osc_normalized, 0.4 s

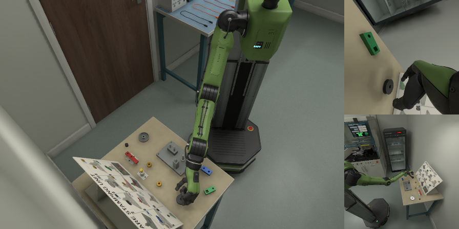R 752 -335 49, 31 -59 -74, 89 46 0, 35, tips 15 12 124, 15 81 125, 6 43 74, -10 40 66. Camera 1114 -319 1075, -61 -7 -79, -9 100 -2

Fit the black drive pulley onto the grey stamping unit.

[-0.002, 0.021, -0.174, -0.001, 0.000, 0.013, 0.43, 0.000, 0.032, 0.000, 0.000, -0.030, 0.000, 0.000, 0.000, 0.000, 0.000, 0.000, 0.000]
